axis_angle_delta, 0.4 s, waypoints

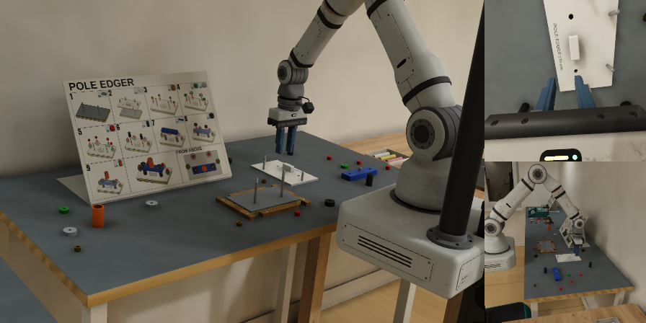R 572 -98 56, 0 0 -100, 13 99 0, 28. Base. Camera -563 1262 614, 65 -68 -33, -70 -71 8

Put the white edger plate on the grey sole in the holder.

position: -4.2 2.4 0.2; rotation: -0.01 0.01 1.00 2.6
base: 0.0 0.0 0.0
